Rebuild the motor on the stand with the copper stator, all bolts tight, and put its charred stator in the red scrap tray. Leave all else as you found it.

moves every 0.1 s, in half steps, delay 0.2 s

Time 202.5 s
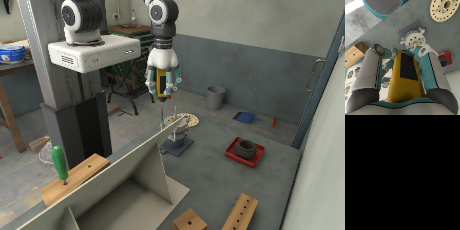C530 R495578428500600500588500453039t500472646i526491646m517522646r485521646l474490646e438439464

R498514499
R497518501i462513472m474466470r523467471l538514472
hold
hold
R498518499
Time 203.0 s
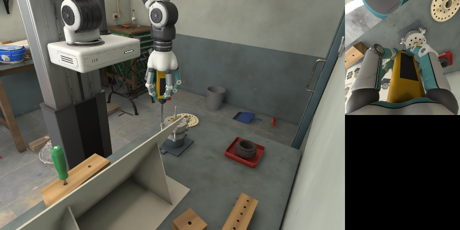C530 R495579428500600499588500453039t500472646i526491646m517522646r485521646l474490646e439439463

hold
hold
hold
hold
hold
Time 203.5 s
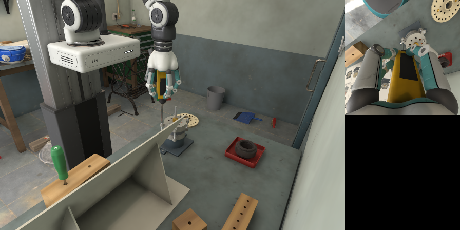C530 R495579428499600500589500455039t500471646i526490646m518522646r486522646l474491646e439439463

hold
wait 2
R497512501500500500500
R497504501500496500500
R497498501501494498500
R496492499501490498500
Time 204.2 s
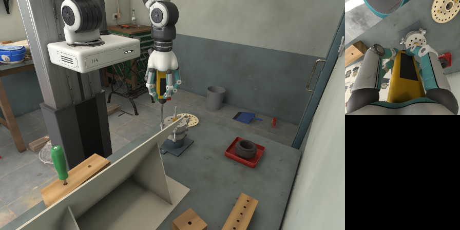C530 R495579428499600499590500457039t500472646i526491646m517522646r485521646l474490646e439439464

R496488499500486500500
R498486499500484500500
R498486499501486498500
R496484499501490498500
R493470497
